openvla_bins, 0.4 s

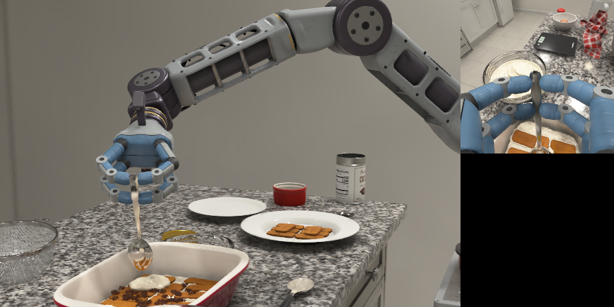R -140 57 1094, -4 61 -79, -100 -1 5, 7, tips 18 -13 130, 18 10 130, -18 10 131, -18 -10 131. Camera 1403, 0 -98 -17

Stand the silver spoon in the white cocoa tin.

159 115 167 199 142 125 0 128 128 128 128 128 128 128 128 128 128 128 128
